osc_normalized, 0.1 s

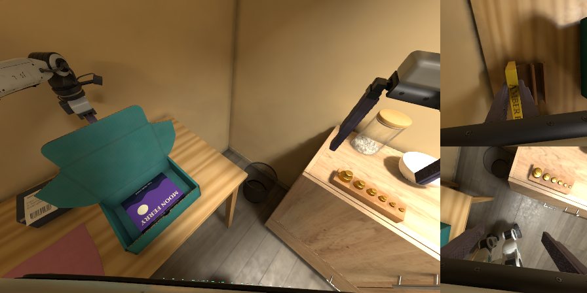R 340 -280 334, 0 0 -100, -50 -87 0, 128. L 571 489 136, 0 0 -100, -68 -74 0, 21. Base. Head 3 49. Camera 148 4 569, 66 3 -75, 5 -100 0

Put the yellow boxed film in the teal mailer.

[0.000, 0.000, 0.000, 0.000, 0.000, 0.000, -1.00, 0.000, 0.000, 0.056, 0.000, 0.000, 0.000, 1.00, 0.000, 0.000, 0.000, 0.000, 0.000]
